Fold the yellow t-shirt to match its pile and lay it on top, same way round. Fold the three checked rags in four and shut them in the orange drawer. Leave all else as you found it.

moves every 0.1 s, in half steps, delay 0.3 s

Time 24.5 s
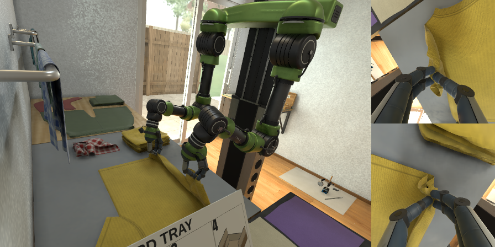C521 R473625471522596517542475587000t500491644i512503646m488505646e529583535 L518607405523596517405526484000t500507645i512495647m488497646e587582441

R489500491503500495500 L463516472502498497500
R488502493503502495500 L463520472502500497500
R488502493503502495500 L465524473503500495500
R490504494 L468526475503500495500
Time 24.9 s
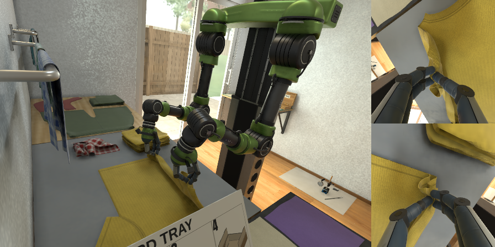C521 R471625469525595519541472586000t500491644i512503646m488505646e525583532 L511609399526595519406529484000t500507645i512495647m488497646e580581436

R493504493503500495500 L472528477503498495500
R493506496505500496500 L473530479502498497500
R493506496505500496500 L476534482502498497500
R493506496503500495500 L479536484502500497500
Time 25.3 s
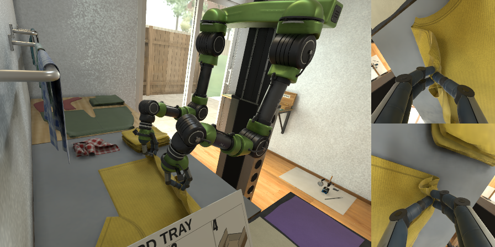C521 R469626468528594520541469586000t500491644i512503646m488505646e523582529 L504613395529594521407532484000t500507645i512495647m488497646e573579432

R495508497503502495500 L482538487502500497500
R495508497 L486540489502500497500
R497510498502502497500 L489540491502498497500
R498510499503500495500 L492542495503498495500
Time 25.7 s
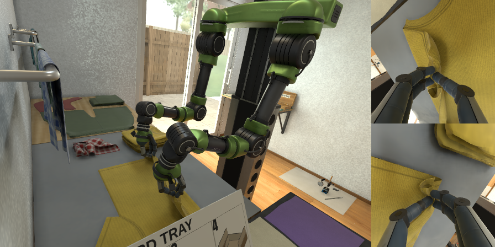C521 R468627467531592523540466585000t500491644i512503646m488505646e520582527 L500619392531592522408535484000t500507645i512495647m488497646e569578429

R500510500 L495540497
L498530499502500497500
hold
hold
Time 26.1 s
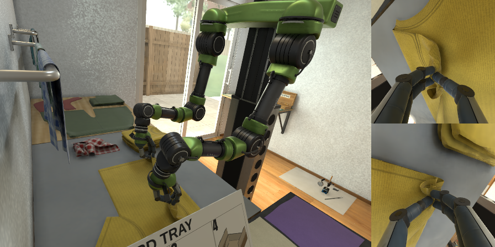C521 R467629466534591524540463584000t500491644i512503646m488505646e519582526 L498626390533591524409538484000t500507645i512495647m488497646e567577428

R502500501
hold
hold
hold
hold
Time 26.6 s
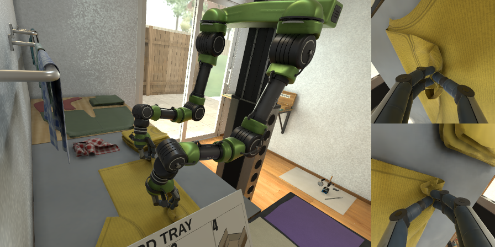C521 R467630466534591525540462584000t500492644i512503646m488505646e518582526 L498629390534591525409539484000t500507645i512495647m488497646e566577427

hold
R503498502 L505498503499500502500
R505498503499500502500 L509496508498500503500
R506498506498500503500 L514496511495498504500
R507498507497500505500 L516496512494498506500
R507500507497500505500 L516494512
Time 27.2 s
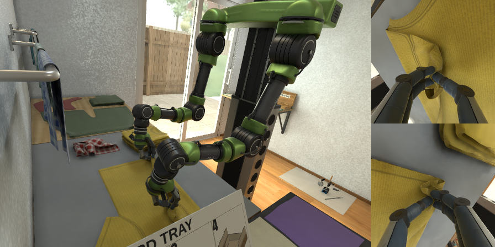C521 R467630466534591524540463584000t500491644i512503646m488505646e519582526 L498629390534591525409538484000t500507645i512495647m488497646e567577428

R508500505499500506500 L514496511497500505500
L509496508
R503498502
hold
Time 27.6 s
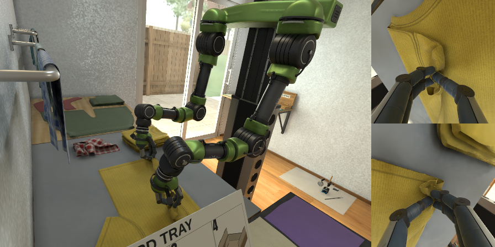C521 R468630467531592523541465584000t500491644i512503646m488505646e521582528 L501628392531592522408535482000t500507645i512495647m488497646e571579431

hold
Rt500528482i500478487m500477487 Lt500469480m500522487
Rt500519489i500487492m500487492 Lt500480487i500515491m500512492
Rt500500498i500506499m500505499 Lt500501497i500495498m500493499
Rt500486501i500519501m500517501 Lt500517500i500482500m500482501
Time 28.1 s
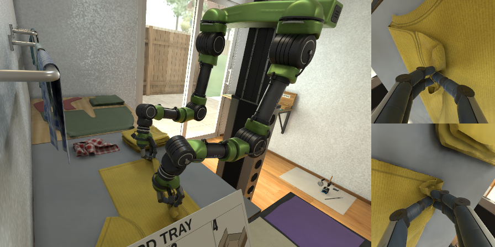C521 R468630467530592523541465584000t500491644i512503646m488505646e521582528 L501628392530593522408534482000t500507645i512495647m488497646e572579431

Rt500482502i500521501m500519501 Lt500521501i500479500m500479501
Rt500482502i500518501m500517501 Lt500520502i500481501m500480502
Rt500492501i500508500m500508500 Lt500509501i500491501m500490501
Rt500499500i500502500m500502500 Lt500502500i500498500m500497500
Lt500499500
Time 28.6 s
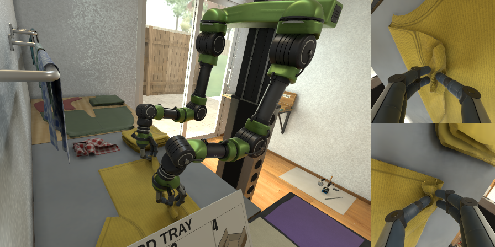C521 R468630467530592523541465584023t500479645i512519646m488519646e521582528 L501628392530593522408534482024t500522645i512480646m488481646e572579431

Li500501500
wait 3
R500498500497500501500 L500498500499500502500
R497496498496500502500 L498496496498500503500
R495494497495500504500 L496494495497500505500
R493492496495500504500 L494492494497500505500
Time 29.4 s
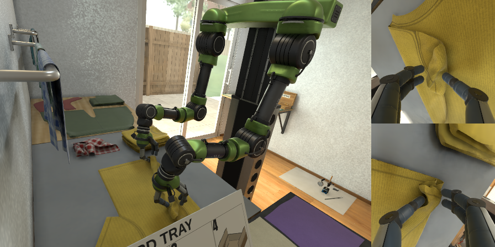C521 R468630467530593523541466584031t500475645i512524646m488524646e521582528 L501628392530593522408534482034t500526645i512475647m488475646e572579431

R495492497497500505500 L493492496497500505500
R495492497496500507500 L493492496497500505500
R495492497496500507500 L493492496496500507500
R495494497495500504500 L495494497
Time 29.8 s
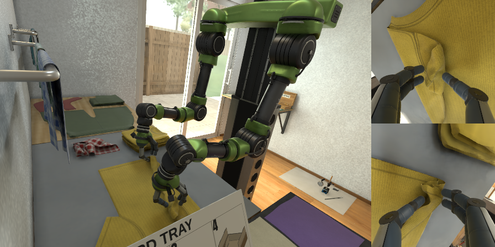C521 R467629467528594521542469585031t500475645i512524646m488524646e522582528 L500628391528594521407531482034t500526645i512475647m488475646e572579431

R495494497496500502500 L497496498
L498496499497500501500
R500498500 L500498500
hold
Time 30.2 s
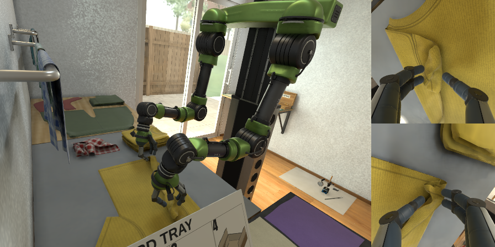C521 R466628466526595518543472586031t500475645i512524646m488524646e522582529 L499627391525595519406528481034t500526645i512475647m488475646e573579432

hold
hold
hold
R513496506493500512500 L510494511493500512500
R521492511484500521500 L518490523486500522500
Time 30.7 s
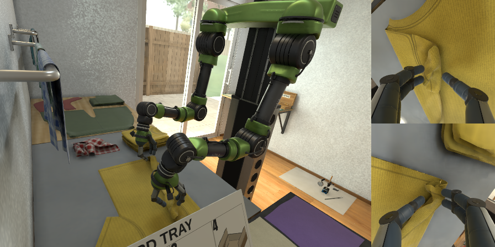C521 R466628466525595518543472586031t500475645i512524646m488524646e522582529 L499627390525595518406528481034t500526645i512475647m488475646e573579432

R532490517479500529500 L526486533479500529500
R535486520477500533500 L530484538478500531500
R535488520477500533500 L529486537477500533500
R533490516477500533500 L528490534477500533500
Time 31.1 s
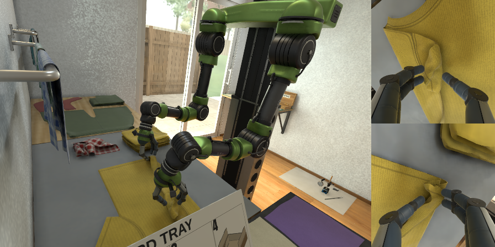C521 R468627467517598512545482588031t500475645i512524646m488524646e529583535 L500626393516598512404518480034t500526645i512475647m488475646e580581437

R528504513475500532500 L521504527475500532500
R524516510475500532500 L517518522476500530500
R520526510475500532500 L512528519478500531500
R516526508478500531500 L511530516479500529500
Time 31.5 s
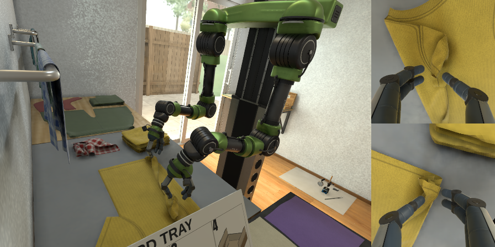C521 R473626469497600498546503589031t500475645i512524646m488524646e541581548 L504624398497600498402497479034t500526645i512475647m488475646e596583447

R504518500484500521500 L500522504483500523500
R493510493 L488512493
R478504486497500505500 L477504483
R473502483499500502500 L473502479
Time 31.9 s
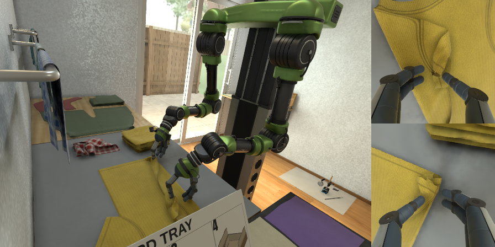C521 R475630470481597486544521587031t500475645i512524646m488524646e549577559 L506629401481597486404479480034t500526645i512475647m488475646e608581454

R473500483 L472500477
R476498482 L473500479
R477500483 L475500480
R477500483 L477500481
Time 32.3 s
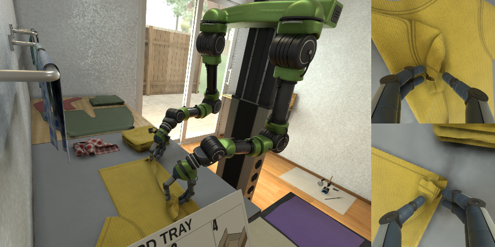C521 R471630467479597485544523587031t500475645i512524646m488524646e547578556 L501629397479597485405476480034t500526645i512475647m488475646e605582452

R476500482 L475498480
R475500484 L475498480
R475498484 L473498479
R475498484 L475500480
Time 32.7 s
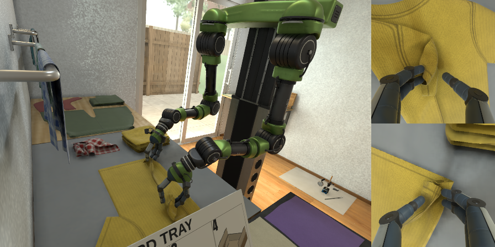C521 R467630464479597485544523587031t500475645i512524646m488524646e544580552 L497630394479597485405476480034t500526645i512475647m488475646e600582449

R476498482 L475498480
R477500483 L475500480
R476498482 L475498480
R475500484 L475500480
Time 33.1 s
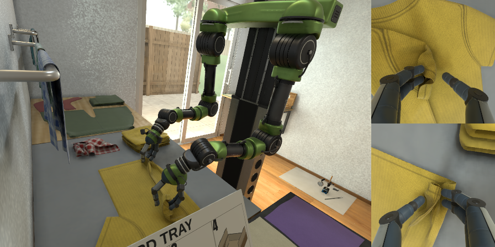C521 R462630461479597485544523587031t500475645i512524646m488524646e541581548 L492630390479597485405476480034t500526645i512475647m488475646e595583446

R475500484 L475498480
R475500484 L475500480
R477500483 L475498480
R476498482 L474498481
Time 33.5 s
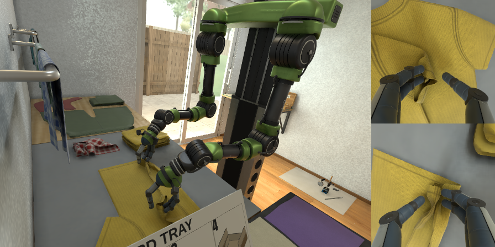C521 R458630458479597485544523587031t500475645i512524646m488524646e538582544 L488630386479597485405476480034t500526645i512475647m488475646e590582443

R477498483 L472498480
R476498482 L473500479
R475500484 L475500480
R475498484 L475496480
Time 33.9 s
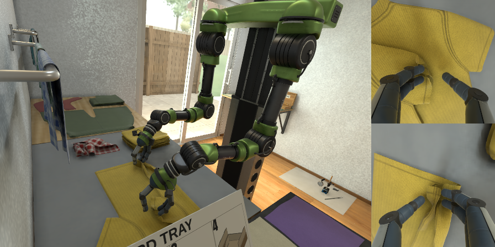C521 R454631455479597485544523587031t500475645i512524646m488524646e534582540 L483630383479597485405476480034t500526645i512475647m488475646e585582440

R474488486501500498500 L476488478
R472476485502500497500 L477476476
R471466486503500495500 L481468474
R471462486504500493500 L481464474
